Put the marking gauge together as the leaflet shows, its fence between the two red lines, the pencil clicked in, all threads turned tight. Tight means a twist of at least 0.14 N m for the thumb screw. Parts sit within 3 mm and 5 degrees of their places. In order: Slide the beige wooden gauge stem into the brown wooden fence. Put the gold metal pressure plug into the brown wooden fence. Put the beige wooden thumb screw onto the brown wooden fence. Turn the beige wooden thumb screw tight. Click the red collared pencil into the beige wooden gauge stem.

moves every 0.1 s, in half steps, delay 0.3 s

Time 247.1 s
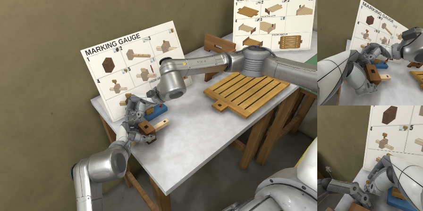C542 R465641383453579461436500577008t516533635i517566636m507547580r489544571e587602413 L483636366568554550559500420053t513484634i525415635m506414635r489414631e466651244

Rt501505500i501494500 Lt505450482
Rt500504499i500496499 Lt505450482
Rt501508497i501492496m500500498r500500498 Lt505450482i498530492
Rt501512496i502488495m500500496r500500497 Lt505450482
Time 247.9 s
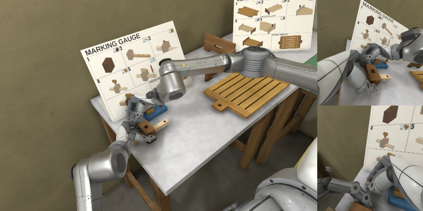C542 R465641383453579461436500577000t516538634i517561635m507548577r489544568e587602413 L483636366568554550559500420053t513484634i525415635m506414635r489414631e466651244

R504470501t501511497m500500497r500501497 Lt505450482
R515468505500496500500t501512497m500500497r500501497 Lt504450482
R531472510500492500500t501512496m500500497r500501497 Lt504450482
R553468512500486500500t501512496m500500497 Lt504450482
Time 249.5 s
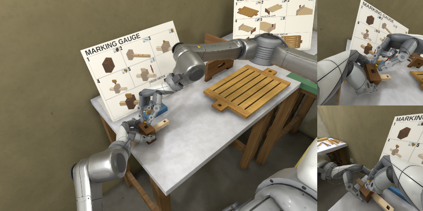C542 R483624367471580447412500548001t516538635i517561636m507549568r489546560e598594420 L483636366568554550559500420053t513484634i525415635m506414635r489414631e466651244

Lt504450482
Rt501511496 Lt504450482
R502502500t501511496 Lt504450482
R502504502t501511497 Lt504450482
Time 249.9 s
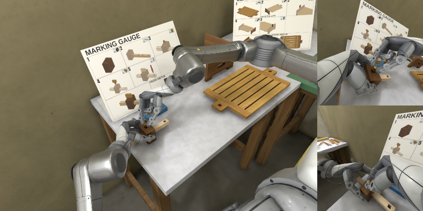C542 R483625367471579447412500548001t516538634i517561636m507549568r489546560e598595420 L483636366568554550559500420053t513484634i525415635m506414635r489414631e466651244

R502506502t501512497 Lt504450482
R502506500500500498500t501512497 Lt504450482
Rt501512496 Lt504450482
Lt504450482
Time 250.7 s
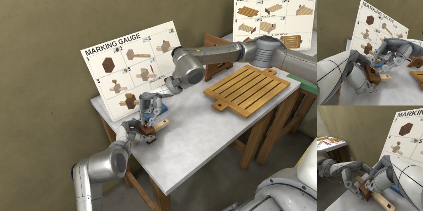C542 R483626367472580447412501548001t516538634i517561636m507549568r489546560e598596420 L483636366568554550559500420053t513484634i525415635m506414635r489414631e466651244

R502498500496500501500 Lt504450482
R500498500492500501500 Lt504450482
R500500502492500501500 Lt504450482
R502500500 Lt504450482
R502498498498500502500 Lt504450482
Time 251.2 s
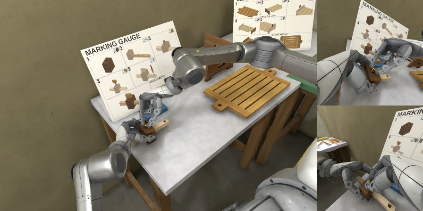C542 R483626367471578444412502548001t516538634i517561636m507549568r489546560e598597420 L483636366568554550559500420053t513484634i525415635m506414635r489414631e466651244

R502498498 Lt504450482
Lt504450482
Rt501506498i501494498 Lt504450482
Rt500499500i500499500 Lt504450482
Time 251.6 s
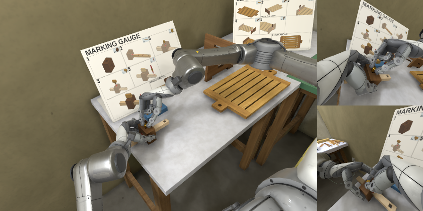C542 R483626367471576442412503548001t516538634i517561636m507549568r489546560e599598420 L483636366568554550559500420053t513484634i525415635m506414635r489414631e466651244

Ri500501500 Lt504450482
Lt504450482
Rt500500499i500501500 Lt504450482
Rt500499500i500501500 Lt503450482
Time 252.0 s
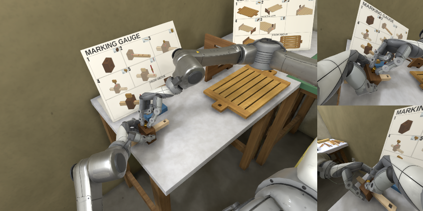C542 R483626367471576442412503548003t516536634i517562636m507549568r489546560e599598420 L483636366568554550559500420053t513484634i525415635m506414635r489414631e466651244

Rt499495500i499505500m500500501r500500501 Lt503450482
Rt499494500i499508499m500500502r500498505 Lt503450482
Rt499496500i499506500m500498507r500499506 Lt503450482
Rt500499500m500497507r500499506 Lt503450482
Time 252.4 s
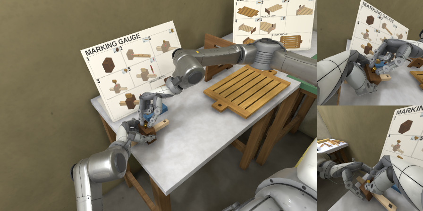C542 R483626367471576442412503548006t516534634i517564636m507549568r489546560e599598420 L483636366568554550559500420053t513484634i525415635m506414635r489414631e466651244

Rt500501500m499499507r500499506 Lt503450482
Rm499501504 Lt503450482
Rm500501504r500499503 Lt503450482
Lt503450482
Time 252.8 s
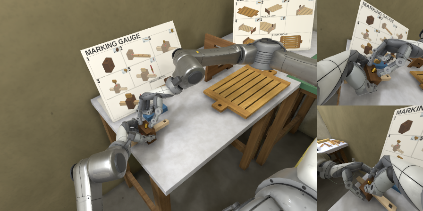C542 R483626367471576442412503548011t515531634i516570636m507546576r489544568e599598420 L483636366568554550559500420053t513484634i525415635m506414635r489414631e466651244

Rm500500502 Lt503450482
R502500502501496504500 Lt503450482
R503500505502486511500 Lt503450482
R505500507501480514500 Lt503450482
R505502507501478516500 Lt503450482
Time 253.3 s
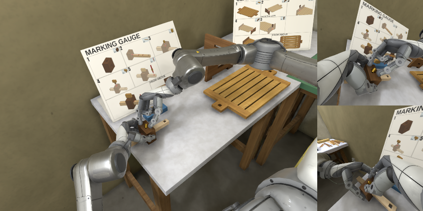C542 R483626367471576442412502547011t515531634i516570636m507547580r489543571e599599420 L483636366568554550559500420053t513484634i525415635m506414635r489414631e466651244

R503504505500484512500 Lt503450482
R502504502499492506500 Lt503450482
Lt503450482
R502504500 Lt503450482
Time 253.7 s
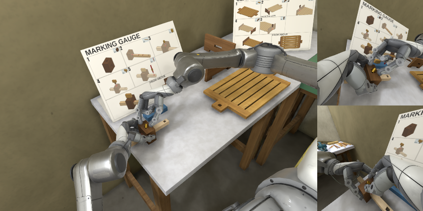C542 R483626368472574439406493535010t516532634i516570636m507547580r489543571e602606420 L483636366568554550559500420053t513484634i525415635m506414635r489414631e466651244

Rt500502501i500494500 Lt503450482
Rt501503501i501493500 Lt503450482
Rt501504500i501493499 Lt503450482
Rt501506500i501493500 Lt503450482
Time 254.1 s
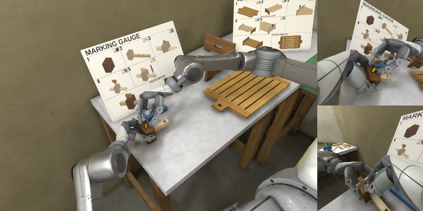C542 R483626368472573438406491533010t516532634i516570636m507547580r489543571e602607419 L483636366568554550560500420053t513484634i525415635m506414635r489414631e466651244

Rt501506500i500494500 Lt503450482
Rt501505500i501494500 Lt503450482
Rt501507499i500499499 Lt503450482
Rt501506498i501493498 Lt503450482
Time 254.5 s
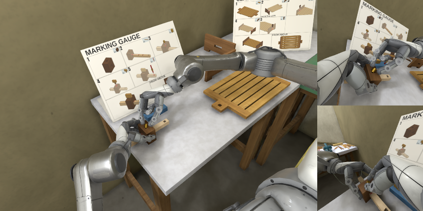C542 R483626368472573438406491533001t516536635i517561636m507547580r489543571e602607419 L483636366568554550559500420053t513484634i525415635m506414635r489414631e466651244

Rt501509497i502490496m500500498r500501498 Lt503450482
Rt501509497m500500496r500500497 Lt503450482
Rt501510497i501493498r500500497 Lt503450482
Rt501511497i500495498m500500497r500500497 Lt503450482
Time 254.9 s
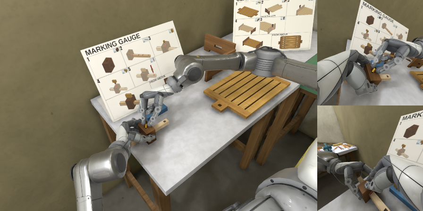C542 R483626368472573438406491533000t516537635i518558636m507547580r489543571e602607419 L483636366568554550559500420053t513484634i525415635m506414635r489414631e466651244

Rt501511497m500500497r500501497 Lt503450482
Lt503450482
Lt503450482
Lt503450482
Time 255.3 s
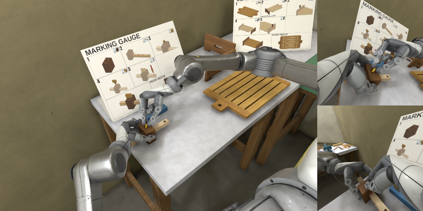C542 R483626368471573438406491533000t516538635i518557636m507547575r489544567e602607419 L483636366568554550559500420053t513484634i525415635m506414635r489414631e466651244

Lt503450482
Lt503450482
Lt503450482
R503504496504500499500 Lt503450482
R501500494511500498500 Lt503450482
R501498492519500495500 Lt502450482
R500496490526500493500 Lt502450482
R500498490530500493500t501510498i501494498m500500499r500500499 Lt502450482
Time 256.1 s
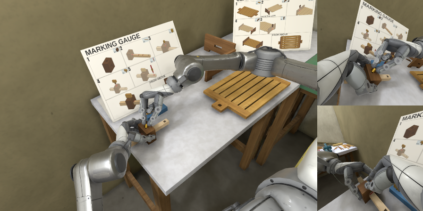C542 R483626368472575440406491533000t516538635i518557636m507547573r489544565e601605420 L483636366568554550559500420053t513484634i525415635m506414635r489414631e466651244

R500498490530500493500 Lt502450482
R499500494521500494500 Lt502450482
R499502496511500496500t501511497 Lt502450482
R500502498t501511497 Lt502450482
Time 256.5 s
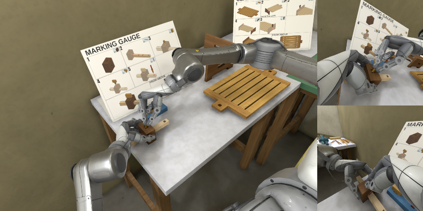C542 R483625367475585455406488531000t517540635i519552634m507547573r489544565e597594420 L483636366568554550559500420053t513484634i525415635m506414635r489414631e466651244

Rt501507499i500499500m500500501 Lt502450482
Rm500500503r500500502 Lt502450482
Ri500499500m500500504r500500503 Lt502450482
Rt501504499i500501500m500500504r500499504 Lt502450482
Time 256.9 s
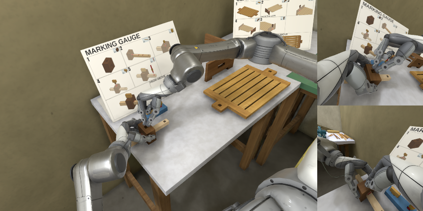C542 R483626367477589461405488530000t517541635i518553635m507547573r489544565e596591419 L483636366568554550559500420053t513484634i525415635m506414635r489414631e466651244

Rt501509497i501495498 Lt502450482
Rt501513496i502488496m500500498r500500499 Lt502450482
Rt501513495i502487495m500500497r500500497 Lt502450482
R502490498t501510496i502490496r500500498 Lt502450482
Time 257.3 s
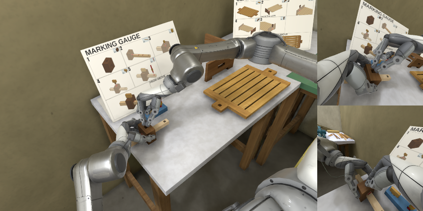C542 R483626367477589461405488530000t517543635i518556636m507547577r489544568e596591419 L483636366568554550559500420053t513484634i525415635m506414635r489414631e466651244

R502476498t500498498i500503499m500500502r500500501 Lt502450482
R505474507502508498500t498487499i499515500m500500505r500500504 Lt502450482
R505482517503516494500t497484500i498517500m500500505r500500505 Lt502450482
R507494530503524493500 Lt502450482
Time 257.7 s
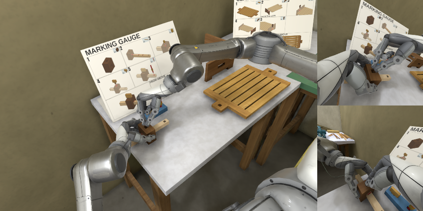C542 R483624367477589461405488530000t517544634i518555635m507547575r489544566e596590419 L483636366568554550559500420053t513484634i525415635m506414635r489414631e466651244

R507502540504530491500t499495500 Lt502450482
R508504544506532489500t500499500 Lt502450482
R508506546506532489500e496478497 Lt502450482
R507508548506534489500e491484494 Lt502450482
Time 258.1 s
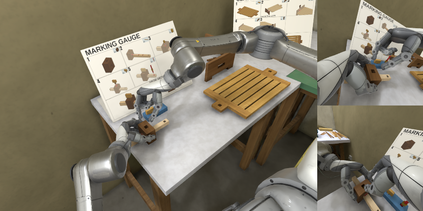C542 R484622373475591467411492545015t515528634i517572635m507547580r489544571e596584419 L483636366568554550559500420053t513484634i525415635m506414635r489414631e466651244

R509508549506534489500 Lt502450482e506508503
R507506548506532489500 Lt502450482
R508506544506532489500 Lt502450482
R507508538506530489500 Lt502450482
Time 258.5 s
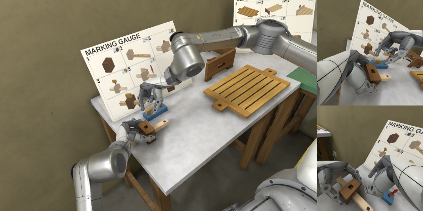C542 R485624383476594475423497563015t515528634i517573635m507547580r489544571e595579419 L483636366568554550560500420053t513484634i525415635m506414635r489414631e466652244

R504504531506526491500t500501500 Lt502450482
R503504519505518493500 Lt502450482
R503500507 Lt502450482
Lt502450482
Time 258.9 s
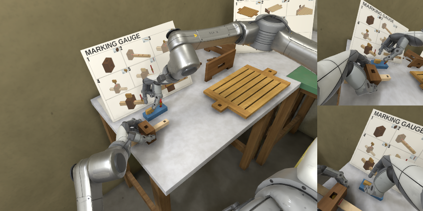C542 R486625392478596484439500579015t515528634i517573635m507547580r489544571e592575417 L483636366568554550559500420053t513484634i525415635m506414635r489414631e466652244

Lt502450482
Lt502450482
R500506500 Lt502450482
R498516500500498500500 Lt502450482
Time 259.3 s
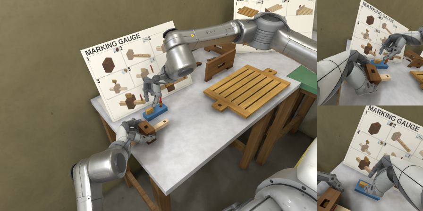C542 R486626394480597487443499582014t515529634i517573635m507547580r489544571e591574416 L483636366568554550559500420053t513484634i525415635m506414635r489414631e466652244

R498526498498496500500 Lt502450482
R498536498t500499500i500502500 Lt502450482
R498534498500498500500t500503500i499498500 Lt502450482
R498526498t501504500i500497500 Lt501450482
R500514498 Lt501450482
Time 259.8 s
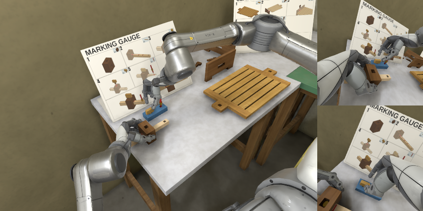C542 R486631394480597485442500581015t515529634i517573635m507547580r489544571e590577416 L483636366568554550559500420053t513484634i525415635m506414635r489414631e466652244

Rt500503500i500496500 Lt501450482
R502500500t500503500 Lt501450482
Ri500496500 Lt501450482
Rt500503500i500496500 Lt501450482
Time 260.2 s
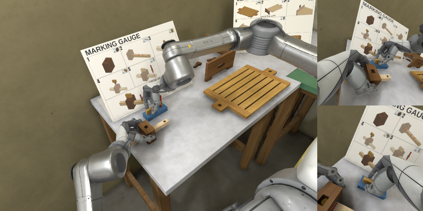C542 R485635393481597486441500581010t516533634i517571635m507547580r489544571e590579416 L483636366568554550559500420053t513484634i525415635m506414635r489414631e466652244

Rt500503500i500496500 Lt501450482
Rt500503500i500496500 Lt501450482
Rt500503500i500496500 Lt501450482
Rt500503500 Lt501450481
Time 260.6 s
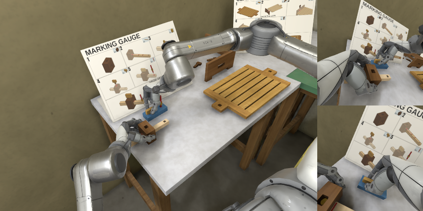C542 R485636394481597486441500581004t516536634i517566636m507547580r489544571e590579416 L483636366568554550559500420053t513484634i525415635m506414635r489414631e466652244

Rt501506498i501493497r500500499 Lt501450481
Rt503516494i503483493m500500497r500500497 Lt501450482
R502488498t503526489i505474488 Lt501450482m500516496
R502474498t503526489m500500496r500500497 Lt501450482
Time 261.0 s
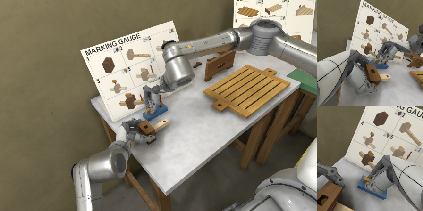C542 R485635394481597486441500581001t516538634i517563636m507547580r489544571e590579416 L483636366568554550559500420053t513484634i525415635m506414635r489414631e466652244

R501456494t503526489i505474488m500500497r500500497e498486498 Lt501450482i498530493
R500444488t503526489m500500497r500500497 Lt501450482
R500442467500498502500t503525489m500500497r500500497 Lt501450482
R498442443t503525489m500500497r500501497 Lt501450482
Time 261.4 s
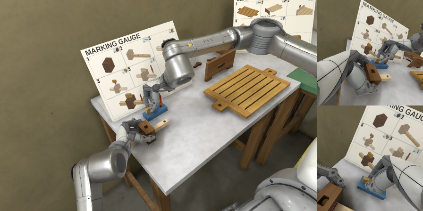C542 R485632393480597486441500581000t517540634i517561635m507547576r489544568e590577416 L483636366568554550560500420053t513484634i526415635m507414635r489414631e466652244

R497450420t503525489m500500497r500501497 Lt501450482
R495460407t503525489m500500497r500501497 Lt501450482
R496478414500500502500t503525489m500500497 Lt501450482
R499496431t503525489m500500497r500501498 Lt501450482
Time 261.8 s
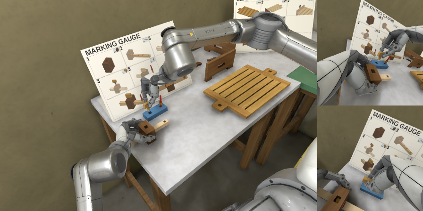C542 R484620384479597485441500580000t517540633i517562635m507547573r489544564e586570413 L483636366568554550560500420053t513484634i526415635m507414635r489414631e466652244

R500512455t503525489m500501498 Lt501450482
R500522478t503525489m500501498r500501499 Lt501450482
R501520492t503525489 Lt501450482
Rt503525489 Lt501450482
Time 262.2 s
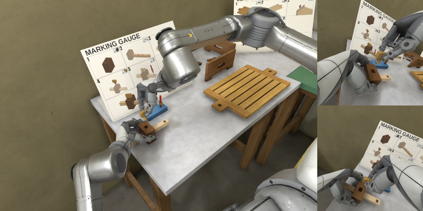C542 R483617367479597485441499581000t517540633i517562635m507548569r489546560e579567407 L483636366568554550560500420053t513484634i526415635m507414635r489414631e466652245

Rt503525489 Lt502450482
Rt503525489 Lt502450482
Rt503525489 Lt502450482
R502504500t503525489 Lt502450482
